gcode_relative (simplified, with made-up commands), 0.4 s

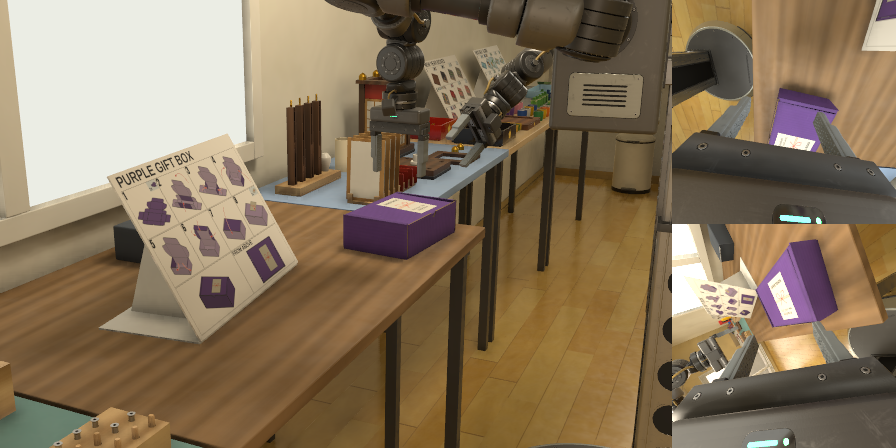R 380 -250 187, 39 71 -59, -29 -51 -81, 77. L 430 70 202, 0 0 -100, 98 -20 0, 88. Base. Camera -27 1624 546, 34 -90 -27, -93 -36 0

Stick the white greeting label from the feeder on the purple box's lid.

M2
